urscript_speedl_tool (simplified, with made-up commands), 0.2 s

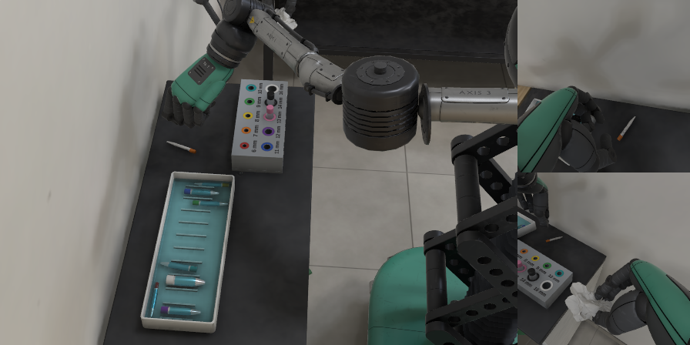R 37 840 1142, 3 93 -37, -99 -1 -10, 8, tips 12 29 125, 24 53 126, 7 51 128, -10 43 56, -22 42 51. L -117 878 901, -5 99 9, 78 -2 63, 8, tips 17 -30 106, 18 -62 108, 6 -43 74, -10 -40 66, -21 -39 60. Base. Camera 960, 0 75 66, 100 0 0

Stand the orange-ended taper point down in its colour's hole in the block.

right: speedl(in_tool([0.000, 0.000, 0.000, 0.00, 0.00, 0.00]), a=5)
right: rq_move(255)
right: set_thumb([0.000, 0.000, 0.000])
right: set_index([0.000, 0.000, 0.000])
right: set_middle([0.000, 0.000, 0.000])
right: set_ring([0.000, 0.000, 0.000])
right: set_little([0.000, 0.000, 0.000])
left: speedl(in_tool([0.014, -0.044, 0.114, 0.24, 0.44, -1.14]), a=5)
left: rq_move(236)
left: set_thumb([-0.005, -0.005, 0.005])
left: set_index([-0.005, -0.015, 0.000])
left: set_middle([0.000, 0.000, 0.000])
left: set_ring([0.000, 0.000, 0.000])
left: set_little([0.000, 0.000, 0.000])
set_base([0.000, 0.000, 0.00])
